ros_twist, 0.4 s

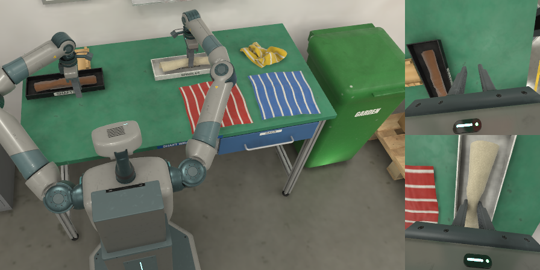R 745 -385 905, 0 0 -100, 100 0 0, 26. L 558 151 991, 0 -1 -100, -100 0 0, 34. Base. Camera -653 -50 2195, 58 -18 -80, -23 -97 5

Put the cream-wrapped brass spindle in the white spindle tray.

right_twist: {linear: {x: 0.023, y: -0.001, z: -0.030}, angular: {x: 0.00, y: 0.00, z: 0.00}}
right_gripper: {position: 0.017}
left_twist: {linear: {x: 0.000, y: 0.000, z: 0.000}, angular: {x: 0.00, y: 0.00, z: 0.00}}
left_gripper: {position: 0.034}
cmd_vel: {linear: {x: 0.000, y: 0.000}, angular: {z: 0.000}}
